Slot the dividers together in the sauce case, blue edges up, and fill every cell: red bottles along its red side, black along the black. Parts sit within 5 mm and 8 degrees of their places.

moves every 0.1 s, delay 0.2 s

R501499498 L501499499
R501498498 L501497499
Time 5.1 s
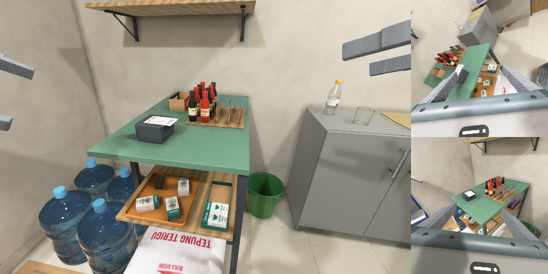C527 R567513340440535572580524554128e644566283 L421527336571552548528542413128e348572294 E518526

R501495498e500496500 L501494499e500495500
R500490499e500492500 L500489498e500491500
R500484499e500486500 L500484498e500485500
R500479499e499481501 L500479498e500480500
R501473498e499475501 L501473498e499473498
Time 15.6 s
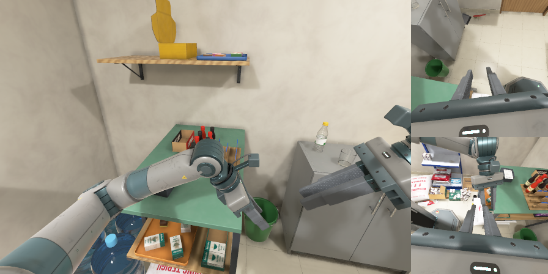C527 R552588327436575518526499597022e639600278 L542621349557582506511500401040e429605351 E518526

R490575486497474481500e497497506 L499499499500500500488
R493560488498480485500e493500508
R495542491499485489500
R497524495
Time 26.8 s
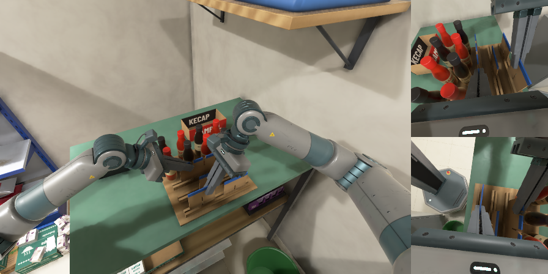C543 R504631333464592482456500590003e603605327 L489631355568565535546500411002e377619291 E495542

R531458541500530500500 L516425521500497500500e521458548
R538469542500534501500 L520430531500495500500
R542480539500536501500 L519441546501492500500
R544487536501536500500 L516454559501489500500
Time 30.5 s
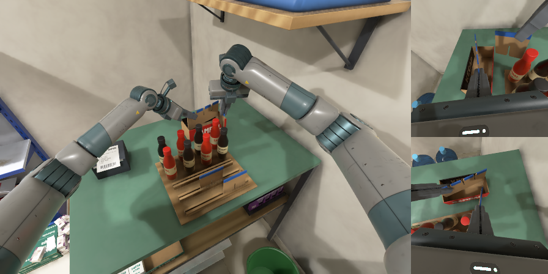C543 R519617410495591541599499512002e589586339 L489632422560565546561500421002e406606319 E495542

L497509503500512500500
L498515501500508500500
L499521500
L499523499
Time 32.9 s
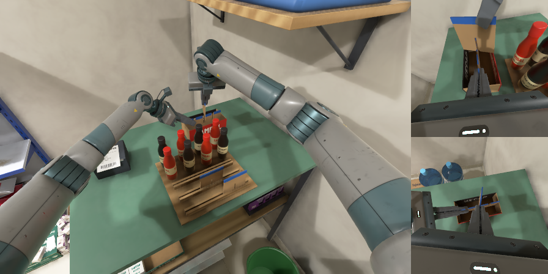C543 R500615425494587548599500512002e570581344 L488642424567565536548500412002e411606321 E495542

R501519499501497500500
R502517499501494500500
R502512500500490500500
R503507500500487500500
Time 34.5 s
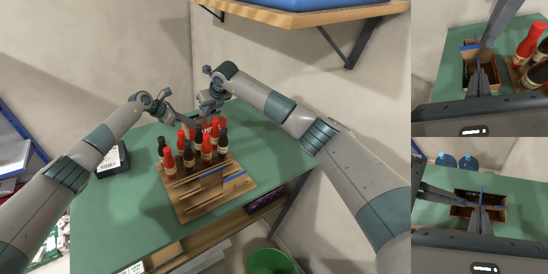C543 R502633426477587543588500547002e580590340 L487642424567565536547500412002e411606321 E495542

R500512498
hold
hold
hold
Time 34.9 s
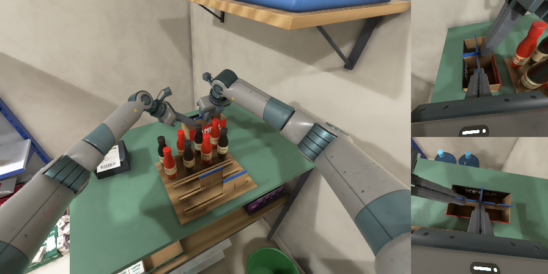C543 R502637426477587544588500547002e580593339 L488642424567565536547500412002e411606321 E495542

hold
L500499499
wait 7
R500499499500500500512 L500499499500500500512
hold
hold
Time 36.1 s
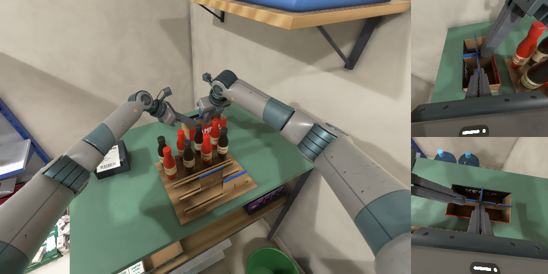C543 R502637425477587543588500547006e580593339 L487642424567565536547500412015e411606321 E495542

L501498498
R501496498 L500496498
R502488496 L497491497
R504477492 L493482495
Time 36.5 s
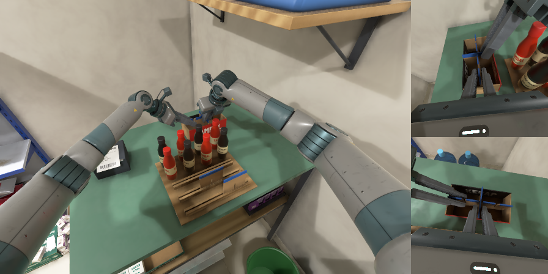C543 R502637425477587543588500547014e580593339 L488642424567565536547500412014e411606321 E495542

R505463487500498500500 L489469493
R506454479500495500500 L482460490501498500503
R504450466500486500500 L467459485501491499500
R500452452500476500503 L451463480501484499503
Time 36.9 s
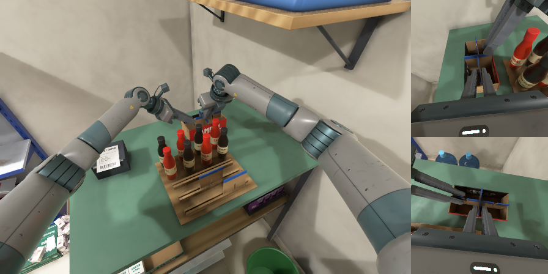C543 R503626421475587543587500550014e583589339 L483633422567565537548500412017e407604320 E495542

R496460440500468500500 L439470476502478498500
R493467432500464500504 L433473475502475498504
R494477426499463500500 L431476474503473497500
R498485423499463500500 L431476474502472497500e451506458
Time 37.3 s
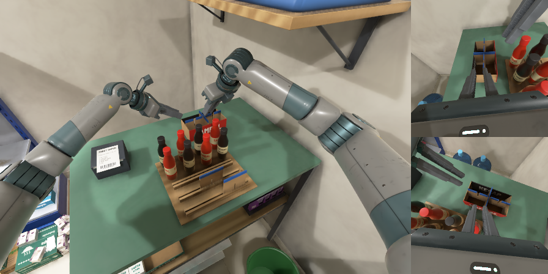C543 R502613403463587533566499575019e594585338 L465623415557563553568501426024e388604310 E495542

R508495423499462500500 L431477473502473497500
R519502426499462500503 L431476473502474498500
R532509432499462500500 L431477472502477498500
R542513439499462500500 L432477472502479498503
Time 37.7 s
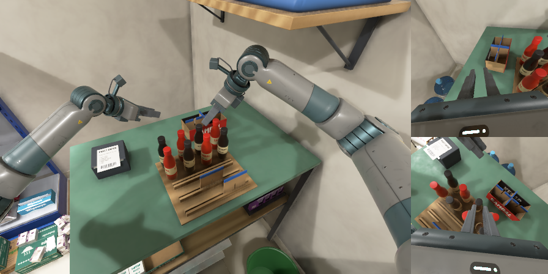C543 R505611379453587516530499595022e605586334 L442616407540560570587501450024e372605296 E495542

R550516446499462500500 L436479473501482499500
R554518452499462500500 L443481476501484499500
R557519457499463500500 L457485481501488499500
R557520462499464501500 L471490487501492500500
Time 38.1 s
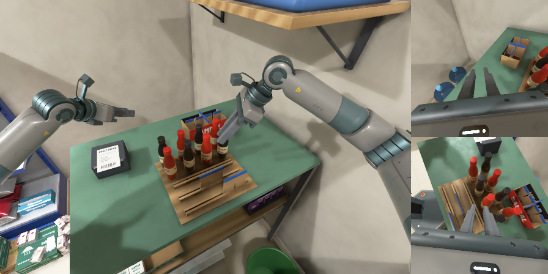C543 R520617363451587496490499599022e619589325 L422609399526558577595500468027e360603284 E495542

R550522467499467500500 L485493493
R540522473499473500500 L494497496500498500500
R524516482499482500500
hold
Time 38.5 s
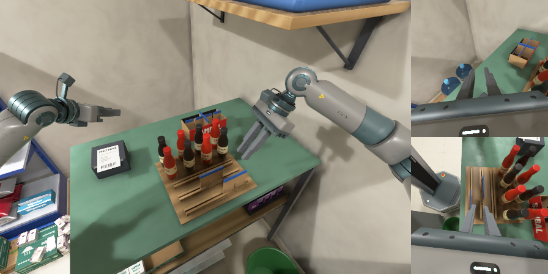C543 R534623354455587480459499591022e628591317 L416608397522557579596500473027e357602280 E495542

L500499499
hold
R501499499
hold
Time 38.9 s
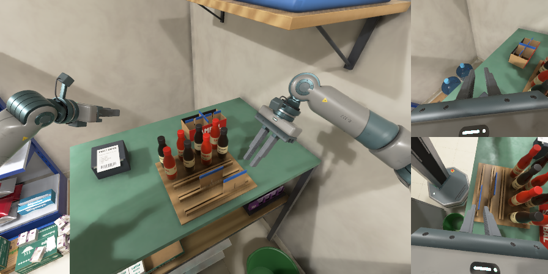C543 R538625351456587476452500588022e630592316 L416608397522558579596500474027e357602279 E495542

hold
hold
R501499499
L501499499
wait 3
R497508497
R492517495500501500500
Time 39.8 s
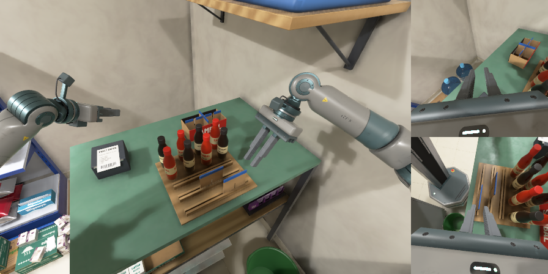C543 R538625352456587476452500588022e630592316 L416608397522558579596500474027e357602280 E495542

R488526492
R487529492
R487529491
R488526492
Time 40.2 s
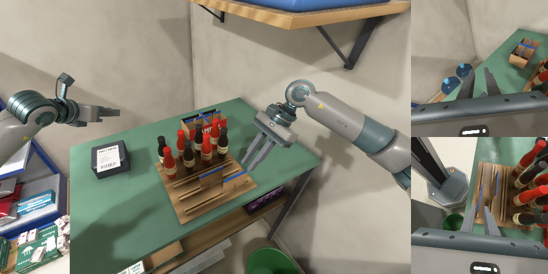C543 R534633350456587476453500588022e629596315 L416608397522558579596500474027e357602280 E495542

R489523493
R491518495
R494512496
R497506497500500500478
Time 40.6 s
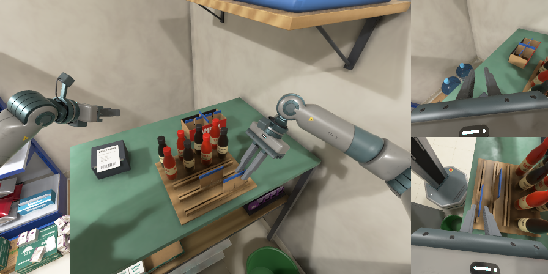C543 R531640348456587476452500588022e627600314 L417608397522558579596500474027e357602280 E495542

hold
hold
hold
R500498501
